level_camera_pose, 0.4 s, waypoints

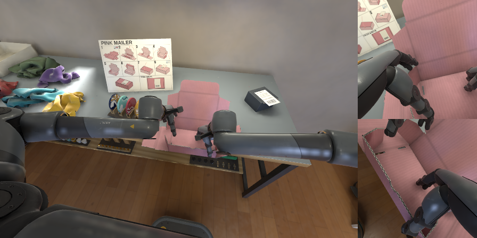R 116 573 325, 8 96 -27, -25 28 93, 96, tips 18 -8 122, 29 104 124, 6 107 125, -13 40 67. L -24 520 409, 30 95 -9, 6 -11 -99, 96, tips 17 13 122, 29 -106 123, 6 -107 125, -13 -40 67. Base. Head 10 50. Camera 608, 0 77 64, 100 0 0
R529643331508596473475528593096t500500500i500500500m500500500r500500500 L494630352530595491506489401096t500500500i500500500m500500500r500500500 B500500500 E500500

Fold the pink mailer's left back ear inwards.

R529645331508595471475530592096t500501500i500501500m500506499 L495631346531595494513490401096i500501501m500501500
